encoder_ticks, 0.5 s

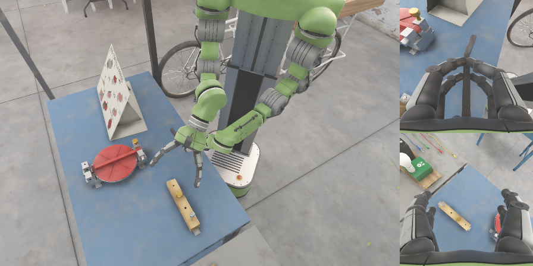R joints -20 31 35 77 112 129 -136, 693 -74 1126, 69 -14 -71, 3 -97 23, 126, tips 18 -74 147, 18 74 147, -18 74 147, -18 -74 147. L joints -25 -16 82 28 82 -104 42, 419 -169 891, -21 -74 -64, -96 28 0, 0, tips 18 5 144, 18 -6 143, -18 -12 147, -18 14 146. Torso joints 675. Base. Camera 999 101 1768, -58 -20 -79, -38 93 4
1821,2403,2445,2930,3320,3510,496,126,18,-74,147,18,74,147,-18,74,147,-18,-74,147,1764,1871,2979,2370,2983,864,2520,0,18,5,144,18,-6,143,-18,-12,147,-18,14,146,675,0,0,2048

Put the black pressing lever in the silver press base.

1820,2403,2445,2929,3319,3510,497,126,18,-74,147,18,74,147,-18,74,147,-18,-74,147,1765,1870,2981,2370,2984,863,2521,0,18,-1,141,18,2,139,-18,5,139,-18,-3,139,675,0,3,2057
